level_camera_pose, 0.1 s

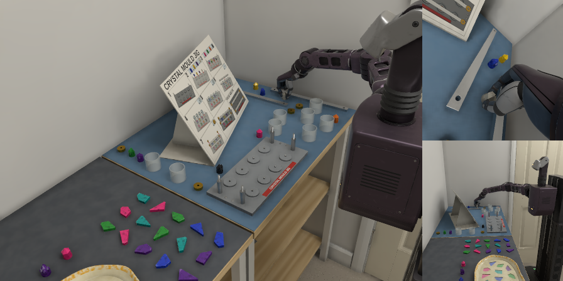R 244 743 1368, 0 100 0, -69 0 72, 6, tips 12 26 105, 13 51 105, 5 37 58, -8 34 52, -17 33 47. Base. Camera 759, -3 57 82, 100 6 0
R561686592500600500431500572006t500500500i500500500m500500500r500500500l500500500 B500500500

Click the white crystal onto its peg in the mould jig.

R561686592500600500431500572000t501512497i501490496m500500499r500500498l500500499
